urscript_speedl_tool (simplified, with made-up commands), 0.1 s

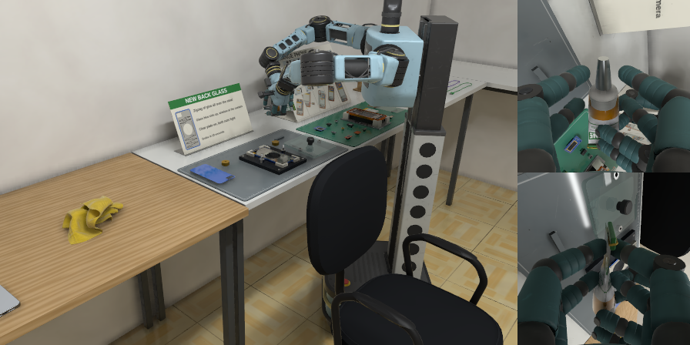R 104 557 1793, 29 70 -65, 40 -70 -59, 0, tips 19 -3 128, 19 10 129, -19 12 129, -19 -11 130. L 49 552 1757, -28 71 65, -28 -71 65, 25, tips 19 21 131, 19 -20 130, -19 -28 130, -19 27 131. Base. Camera 685, 0 43 90, 100 0 0

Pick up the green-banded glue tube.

right: speedl(in_tool([0.000, 0.000, 0.000, 0.00, 0.00, 0.00]), a=5)
right: rq_move(255)
right: set_thumb([0.000, 0.000, 0.000])
right: set_index([0.000, 0.000, 0.000])
right: set_middle([0.000, 0.000, 0.000])
right: set_ring([0.000, 0.000, 0.000])
left: speedl(in_tool([0.000, 0.000, 0.000, 0.00, 0.00, 0.00]), a=5)
left: rq_move(177)
left: set_thumb([0.000, 0.000, 0.000])
left: set_index([0.000, 0.000, 0.000])
left: set_middle([0.000, 0.026, 0.000])
left: set_ring([0.000, -0.022, 0.000])
set_base([0.000, 0.000, 0.00])
